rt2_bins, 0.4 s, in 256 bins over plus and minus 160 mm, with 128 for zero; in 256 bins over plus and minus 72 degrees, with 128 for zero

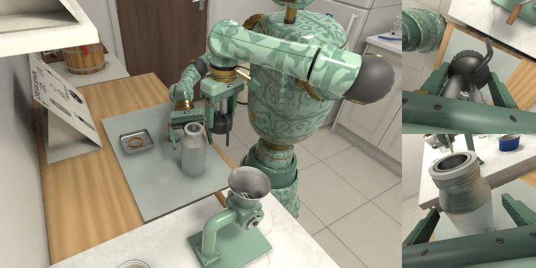R 473 206 120, 2 94 -35, 100 -3 -3, 110. L 418 295 275, -1 1 -100, 91 42 -1, 68. Base. Camera 632 846 694, -22 -74 -63, -97 26 3

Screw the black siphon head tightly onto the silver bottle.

0 128 140 96 143 126 135 1 163 81 130 129 128 148 120 128 128 128
